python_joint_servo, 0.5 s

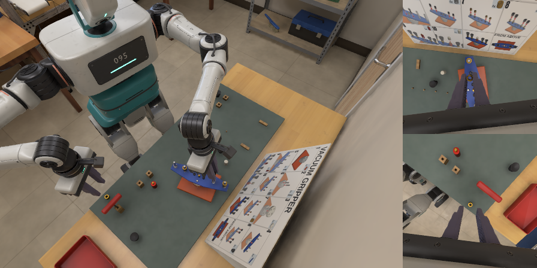R joints 98 72 -89 125 -83 95 14, 360 -300 132, 1 1 -100, 64 -77 0, 32. L joints 98 0 -91 56 -94 92 -100, 587 8 158, 18 9 -98, 43 -90 0, 15. Torso joints 338. Base. Camera 774 -196 863, -39 33 -86, 67 75 -2
right.servo_j([1.717, 1.250, -1.558, 2.179, -1.450, 1.659, 0.237])
right.gripper.move(0.032)
left.servo_j([1.718, 0.002, -1.584, 0.971, -1.641, 1.614, -1.740])
left.gripper.move(0.015)
torso.move(0.338)
base.move(0.000, 0.000, 0.000)

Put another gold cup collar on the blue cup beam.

right.servo_j([1.555, 1.283, -1.683, 2.193, -1.650, 1.469, 0.214])
left.servo_j([1.703, 0.001, -1.593, 0.976, -1.655, 1.591, -1.733])
left.gripper.move(0.000)
torso.move(0.336)
